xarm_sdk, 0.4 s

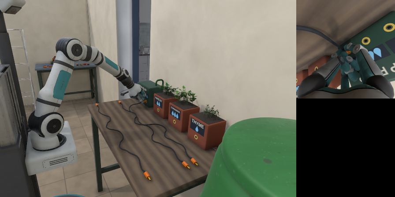R 676 252 854, 61 0 -79, 79 0 61, 21, tips 0 31 91, 11 -9 148, -7 -14 108, 2 -8 125, -9 -8 147. Base. Camera 95 -908 1338, 45 83 -34, 88 -47 2
arm.set_servo_cartesian([675.8, 251.9, 853.6, 142.6, 0.0, 89.8])
arm.set_gripper_position(113)
arm.move_thumb(0.0, 31.3, 91.0)
arm.move_index(11.2, -8.9, 147.6)
arm.move_middle(-7.2, -13.7, 107.9)
arm.move_ring(1.9, -8.4, 124.6)
arm.move_little(-8.9, -8.5, 146.9)
base.move(0.0, 0.0, 0.0)

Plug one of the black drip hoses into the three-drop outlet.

arm.set_servo_cartesian([666.3, 252.3, 850.3, 141.9, -0.1, 89.8])
arm.set_gripper_position(159)
arm.move_thumb(0.0, 28.1, 100.3)
arm.move_index(2.7, -5.7, 143.4)
arm.move_middle(-12.6, -16.7, 93.2)
arm.move_ring(11.2, -15.4, 108.3)
arm.move_little(-0.9, -7.1, 142.9)
base.move(0.4, 0.0, 0.0)
